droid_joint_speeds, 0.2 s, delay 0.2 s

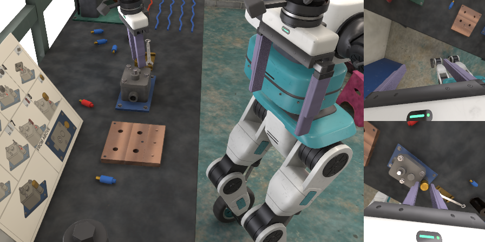R joints 89 58 -84 108 -84 99 -129, 411 -275 85, -12 0 -99, -1 -100 0, 38. L joints -25 125 54 103 127 -103 41, 370 310 304, 0 0 -100, 0 -100 0, 128. Torso joints 341. Base. Camera 802 740 727, -37 -68 -63, -90 44 6

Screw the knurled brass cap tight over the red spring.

[0.01, 0.14, 0.00, 0.17, -0.07, -0.15, -1.00, 1.00, 0.00, 0.00, 0.00, 0.00, 0.00, 0.00, 0.00, 0.00, 0.000, 0.000, 0.000, 0.00]
